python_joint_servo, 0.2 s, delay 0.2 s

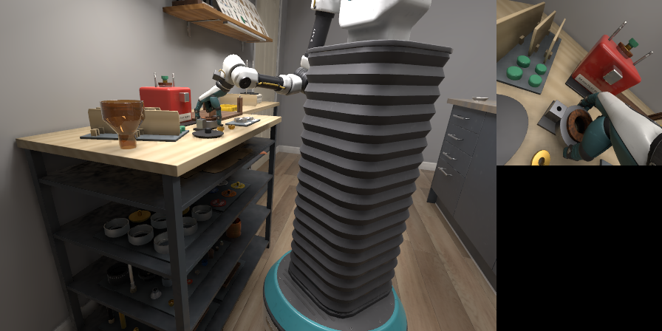R joints -8 16 105 -15 -76 57, 377 -388 870, -1 -1 -100, 63 -78 0, 76, tips 15 2 125, 24 92 126, 6 93 125, -10 43 56, -22 42 51. Torso joints 454. Base. Camera 720 560 1025, -46 -83 -32, -88 48 2
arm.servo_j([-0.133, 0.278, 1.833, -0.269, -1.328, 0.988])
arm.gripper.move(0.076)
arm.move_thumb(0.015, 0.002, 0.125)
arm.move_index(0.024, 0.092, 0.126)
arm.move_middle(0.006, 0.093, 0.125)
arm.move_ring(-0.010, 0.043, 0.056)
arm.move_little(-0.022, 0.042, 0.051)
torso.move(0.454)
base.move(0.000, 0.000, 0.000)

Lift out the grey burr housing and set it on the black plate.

arm.servo_j([-0.133, 0.278, 1.829, -0.268, -1.326, 0.989])
arm.gripper.move(0.077)
arm.move_thumb(0.015, 0.000, 0.125)
arm.move_index(0.024, 0.095, 0.126)
arm.move_middle(0.006, 0.095, 0.125)
arm.move_little(-0.021, 0.041, 0.051)
